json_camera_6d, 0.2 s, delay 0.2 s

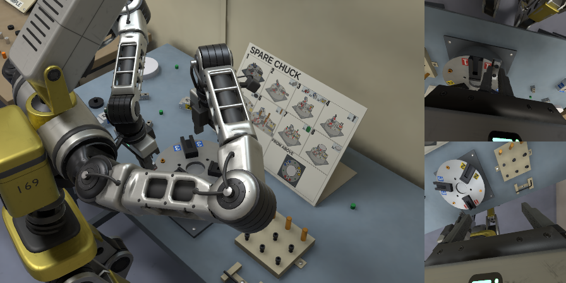R 4 4 1049, 1 74 68, 57 55 -61, 110. L -169 59 1248, 14 63 76, -68 -50 54, 14. Base. Camera 1032, -1 -74 -68
{"right": {"position": [0.004, 0.004, 1.049], "rotation": [0.823, -0.389, 0.413, 0.567, 0.555, -0.609], "gripper": 0.110}, "left": {"position": [-0.169, 0.059, 1.248], "rotation": [-0.717, 0.598, -0.357, -0.682, -0.497, 0.537], "gripper": 0.014}, "base": [0.000, 0.000, 0.000]}

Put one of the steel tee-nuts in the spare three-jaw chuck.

{"right": {"position": [0.004, 0.004, 1.049], "rotation": [0.823, -0.389, 0.413, 0.567, 0.555, -0.608], "gripper": 0.110}, "left": {"position": [-0.158, 0.122, 1.227], "rotation": [-0.769, 0.565, -0.299, -0.616, -0.532, 0.581], "gripper": 0.000}, "base": [0.000, 0.000, 0.000]}
